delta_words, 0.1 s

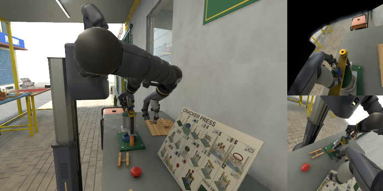R 34 215 624, 0 100 0, -56 0 83, 43, tips 14 18 124, 24 76 126, 6 76 125, -10 40 66, -21 39 60. L -91 236 902, 11 98 19, 79 3 -62, 40, tips 15 -18 124, 24 -74 125, 6 -73 125, -10 -42 59, -22 -40 54. Base. Camera 466, 0 17 98, 100 -1 0

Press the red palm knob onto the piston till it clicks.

R left 1 down 2 near 1 tipaway 0 open 1t500500500i500500500m501501500r500500500l501500500 L up 3 open 2t500500500i500499500m500499500r500500504l501501503 B500500500
